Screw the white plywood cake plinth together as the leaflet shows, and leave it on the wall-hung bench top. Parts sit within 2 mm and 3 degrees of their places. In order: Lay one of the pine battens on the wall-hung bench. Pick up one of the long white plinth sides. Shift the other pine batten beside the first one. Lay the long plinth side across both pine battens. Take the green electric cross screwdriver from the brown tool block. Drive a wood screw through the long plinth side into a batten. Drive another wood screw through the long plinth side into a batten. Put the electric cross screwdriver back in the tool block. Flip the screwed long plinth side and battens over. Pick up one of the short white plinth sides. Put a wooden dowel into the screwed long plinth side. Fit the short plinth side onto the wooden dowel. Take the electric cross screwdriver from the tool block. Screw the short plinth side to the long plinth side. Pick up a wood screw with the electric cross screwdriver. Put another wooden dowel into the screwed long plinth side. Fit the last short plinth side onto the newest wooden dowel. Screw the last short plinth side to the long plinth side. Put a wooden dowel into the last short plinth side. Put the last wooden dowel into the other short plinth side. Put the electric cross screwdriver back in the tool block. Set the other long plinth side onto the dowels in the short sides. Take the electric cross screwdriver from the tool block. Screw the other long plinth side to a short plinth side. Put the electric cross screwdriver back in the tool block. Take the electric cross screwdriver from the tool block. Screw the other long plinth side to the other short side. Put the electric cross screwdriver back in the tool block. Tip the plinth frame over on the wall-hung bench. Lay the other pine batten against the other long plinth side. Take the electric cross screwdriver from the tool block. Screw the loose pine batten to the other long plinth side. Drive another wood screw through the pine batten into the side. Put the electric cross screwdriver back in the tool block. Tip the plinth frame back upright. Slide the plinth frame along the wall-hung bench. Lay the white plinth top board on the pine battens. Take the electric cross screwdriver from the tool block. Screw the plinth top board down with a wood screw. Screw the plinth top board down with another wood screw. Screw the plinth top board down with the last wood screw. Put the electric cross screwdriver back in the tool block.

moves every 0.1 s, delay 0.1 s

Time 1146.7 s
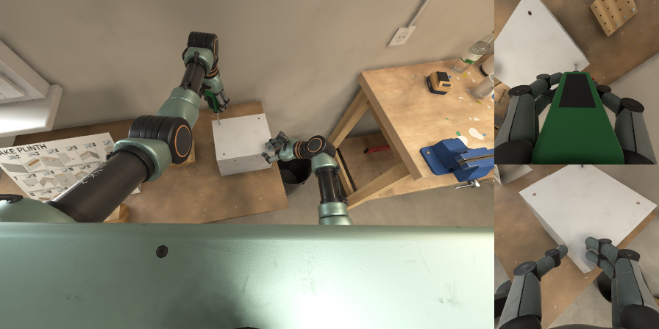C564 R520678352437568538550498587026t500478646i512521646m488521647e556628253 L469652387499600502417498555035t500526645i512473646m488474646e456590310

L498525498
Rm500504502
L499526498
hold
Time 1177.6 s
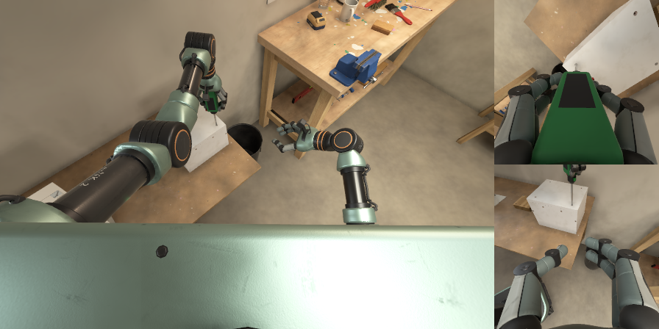C565 R528655352430555546550492586026t500478646i512521647m488522647e569627247 L466652385498600501400498504035t500526645i512473646m488474646e455592308

L499523498
hold
hold
hold
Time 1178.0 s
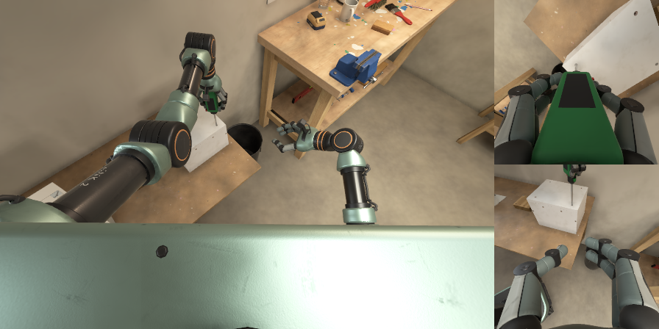C565 R528655352430555546550492586026t500478646i512521647m488522647e569627247 L467652385498600501400498504035t500526645i512473646m488474646e455592308

hold
hold
hold
L498523498
hold
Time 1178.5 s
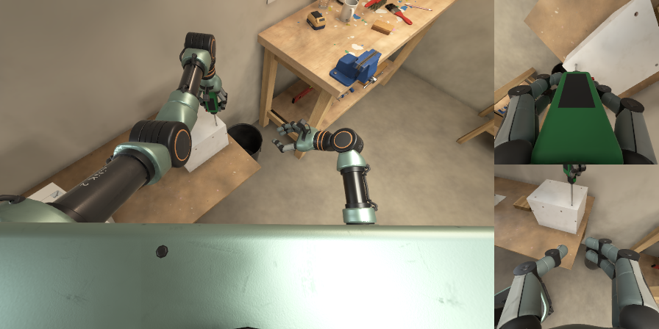C565 R528655352430555546550492586026t500478646i512521647m488522647e569627247 L466652385498600501400498503035t500526645i512473646m488474646e455592308

hold
L499524498
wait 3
L498516498
L498506497
L498491497
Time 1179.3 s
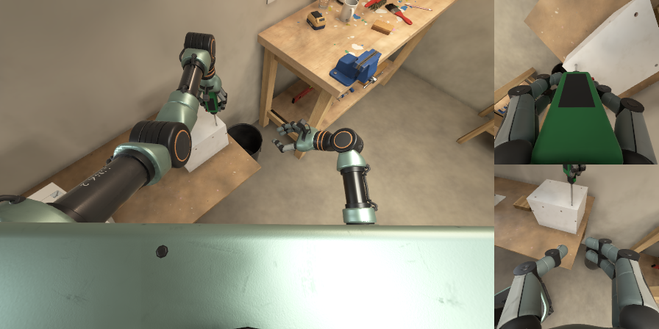C565 R528655352430555546550492586026t500478646i512521647m488522647e569627247 L466652385498600500400498503035t500526645i512473646m488474646e455593307

L494477496501502498500
L478470491504500495500
L461474484506498492500
L450484481508498491500
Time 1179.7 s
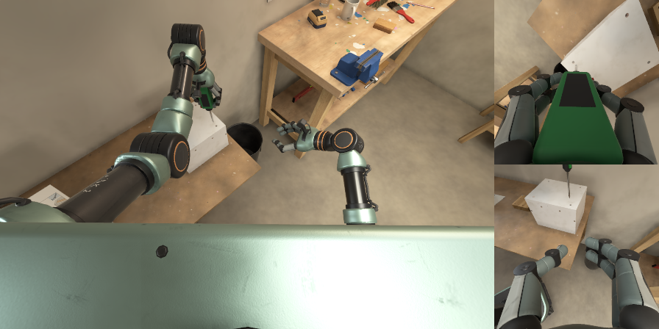C565 R528655350430556545550492586026t500478646i512521647m488522647e569627243 L458643379505600505400504503035t500526645i512474646m488474646e449601298

L449489484509498492500
L447492486510499494500
L449492487511501495500
L449492485512503497500
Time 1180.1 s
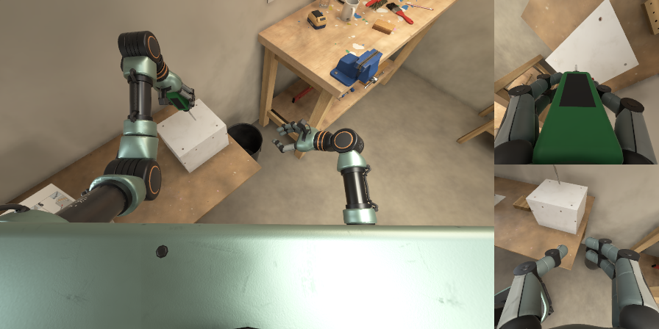C565 R528655351430556545550492586026t500478646i512521647m488522647e570627244 L440640375513598517401513503035t500526645i512474646m488474646e436609292

L450491483512504499500
L450490483511506500500
L451490484511508501500
L450491484511510502500
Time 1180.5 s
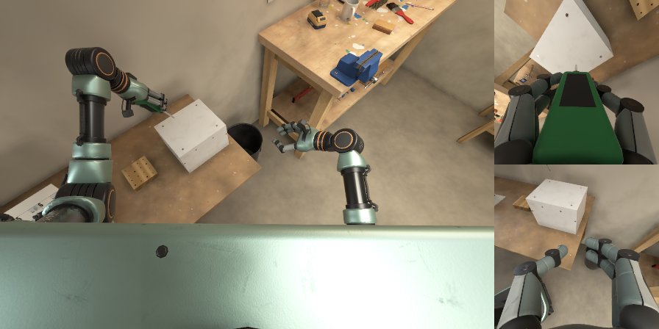C565 R528655351430556545550492586026t500478646i512521647m488522647e569627244 L418636369517593533402513513035t500526645i512474646m488474646e412612278

L453492485509511502500
L455492486507512502500
L459492487506512502500
L467492489505511502500
